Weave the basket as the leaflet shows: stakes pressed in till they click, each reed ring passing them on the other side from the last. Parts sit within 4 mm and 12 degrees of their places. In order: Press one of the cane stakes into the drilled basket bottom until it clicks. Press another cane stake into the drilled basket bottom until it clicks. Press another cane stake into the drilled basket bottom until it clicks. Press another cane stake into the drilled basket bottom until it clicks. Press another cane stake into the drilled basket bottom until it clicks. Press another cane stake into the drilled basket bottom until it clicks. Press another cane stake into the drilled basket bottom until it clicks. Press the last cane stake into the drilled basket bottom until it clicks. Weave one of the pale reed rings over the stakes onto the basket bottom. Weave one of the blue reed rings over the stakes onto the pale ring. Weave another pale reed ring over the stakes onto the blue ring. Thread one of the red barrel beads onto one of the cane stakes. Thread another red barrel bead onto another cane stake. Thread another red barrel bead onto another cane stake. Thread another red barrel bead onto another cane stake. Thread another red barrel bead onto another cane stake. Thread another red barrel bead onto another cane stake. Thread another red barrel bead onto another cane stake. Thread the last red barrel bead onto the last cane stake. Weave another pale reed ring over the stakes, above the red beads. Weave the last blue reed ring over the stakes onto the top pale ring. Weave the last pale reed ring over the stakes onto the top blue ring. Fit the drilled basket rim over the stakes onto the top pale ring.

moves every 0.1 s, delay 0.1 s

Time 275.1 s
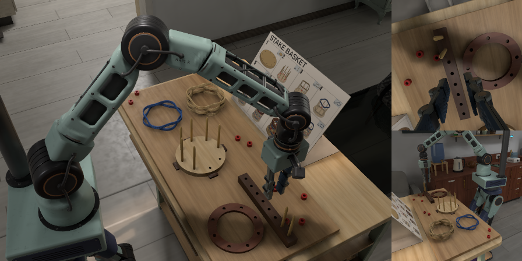C545 R558718414499600500411499454028e479609422

R514518488
R504522496
R500519500
R500513501500500499500
R500507501
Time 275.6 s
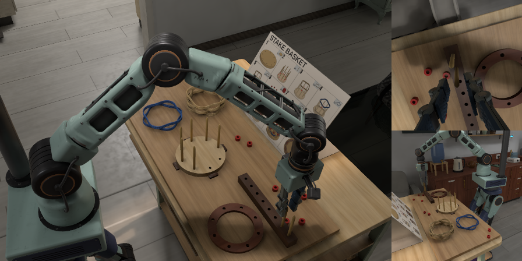C545 R564727408499600500411499454028e488616420

hold
hold
hold
R500500499500500500472
hold
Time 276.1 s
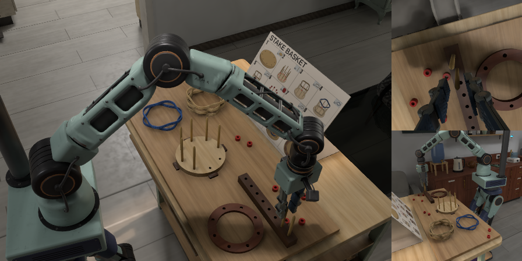C545 R564729408500600500411500454028e488617421

hold
hold
hold
hold
hold
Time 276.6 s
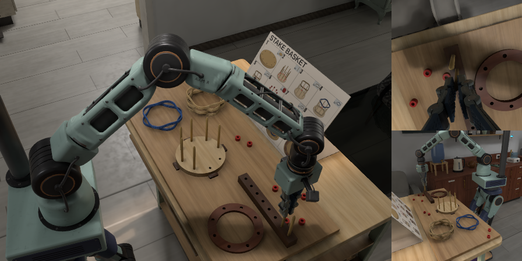C545 R564729408500600500411500454007e488617420

hold
R500490500
R500480500
R500473500e491491502
R498473503
R490478516
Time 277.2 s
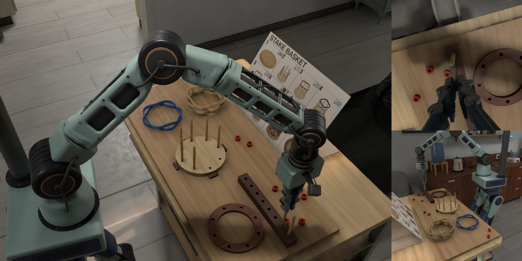C545 R564722408500600500411500454007e485614421

R481485530
R475494540
R472499544
R471502545
R471502546
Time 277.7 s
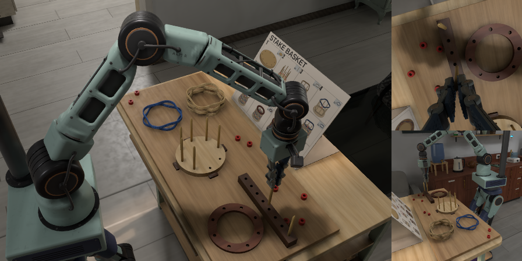C545 R554715424501600500411500454007e475606427

R471502546
R471501545
R471501546
R471502546
R471502546
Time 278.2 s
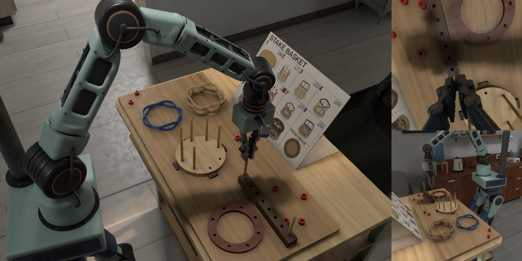C545 R539716449501600500411500454007e463602434

R473502544
R476504538500499501500
R481507530
R487509520
R492510512
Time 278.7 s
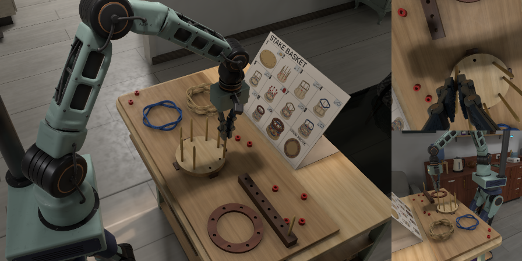C545 R526718471500600499412500453007e456602441

R497507505
hold
R500500500
R500500500
R500501500
R501504500
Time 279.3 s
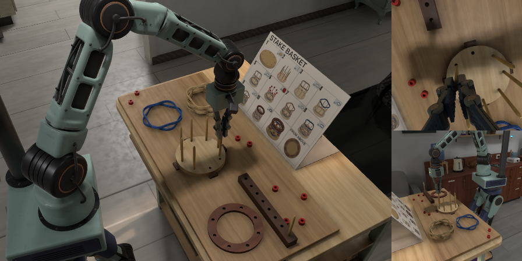C545 R523721474500600500412500453007e456603443

R501507501
R501507501
R500506500
R500507500
R500509500
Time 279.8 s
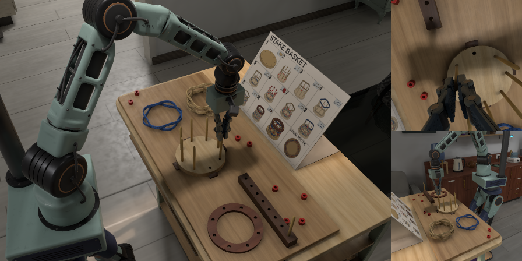C545 R524724474500600500412500453007e457605444

R500513500
R500515500
R500510500
hold
R500505501
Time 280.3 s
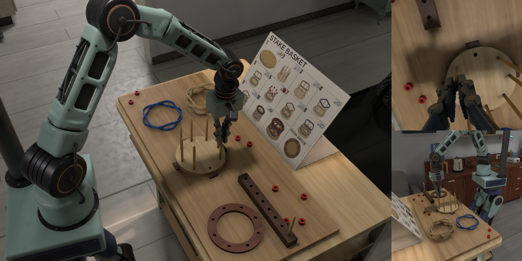C545 R524728474500600500412500453007e459606445

R500502500
hold
R500501500
hold
hold
R500501501500501500521
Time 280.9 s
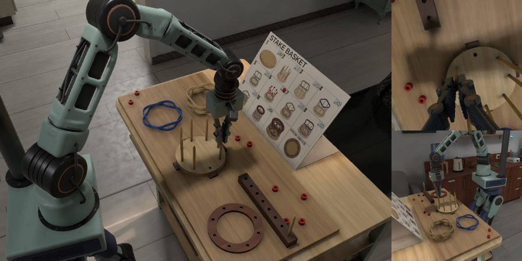C545 R524728474500600500412500453007e459606445

hold
hold
hold
hold
hold
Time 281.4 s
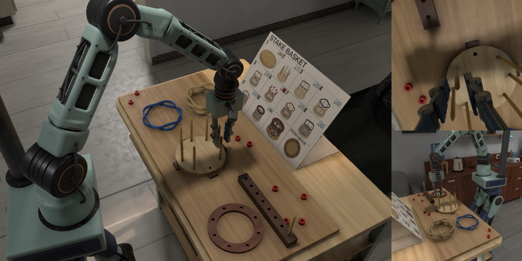C545 R524728474500600500411500454028e459606445

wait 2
R500483499
R502468497
R510470483e494491488
R520483468
R526493458
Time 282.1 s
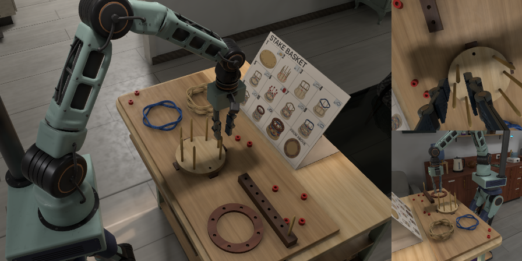C545 R525718471500600500411501454028e456603442

R527498455
R527501455
R528501456
R528501456500499499500
R527501455
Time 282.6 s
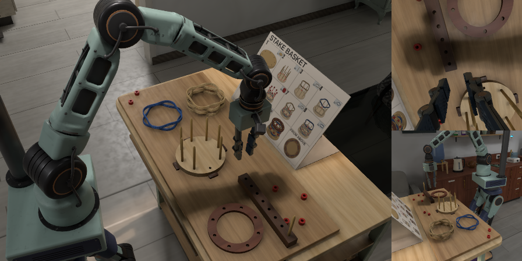C545 R540717448499600500411500454028e464603434

R527501455
R527501456
R527501456
R527501456
R527502456
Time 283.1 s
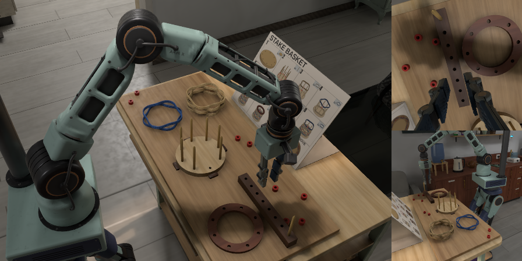C545 R554717423500600500412500453028e476607426

R527503456
R524506462
R518512470
R510518484
R504522495
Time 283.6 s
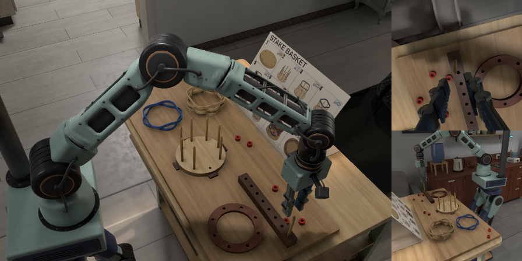C545 R567720402499600500412499453028e488615417

R500519500
R499514501
R500507500
hold
R500500500
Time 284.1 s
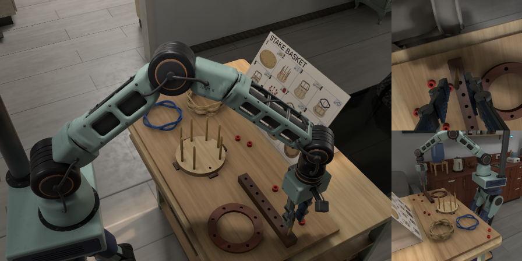C545 R568729401500600500412500453028e491619417

hold
R500500500500501500472
R500500500
hold
hold
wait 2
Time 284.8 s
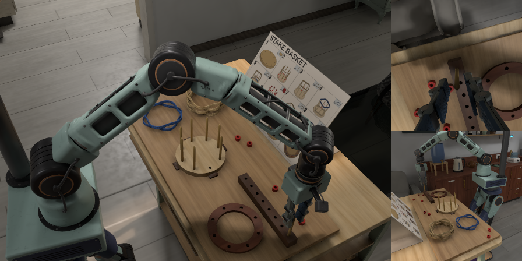C545 R568729401500600500411500454028e491619417

hold
hold
hold
hold
hold
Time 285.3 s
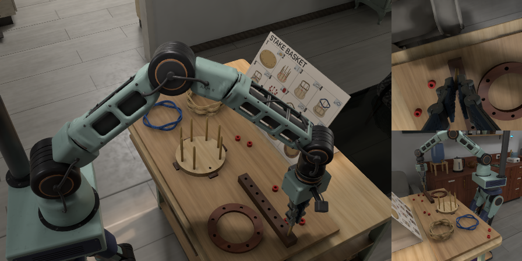C545 R568729401500600500411500454007e491619417

hold
R500490500
R500480500
R500473500
R498473502
R488479514
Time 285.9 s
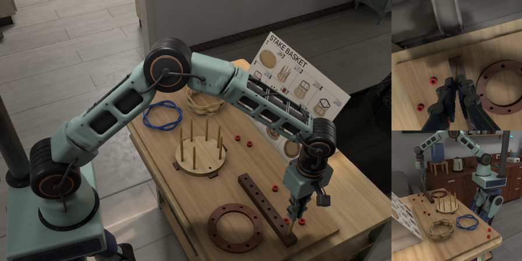C545 R568722401500600500411500454007e488616417

R476485528
R467493539
R464499543
R463502544
R463502543e473487517
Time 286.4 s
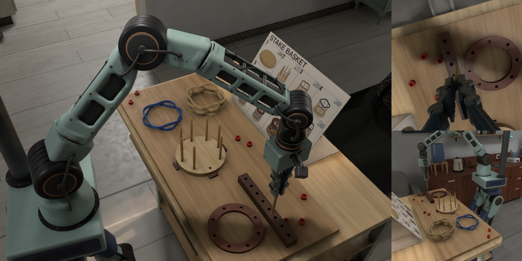C545 R555715416501600500411501454007e475606423

R463501543500499501500
R464501543
R463502544
R463502544
R463502543
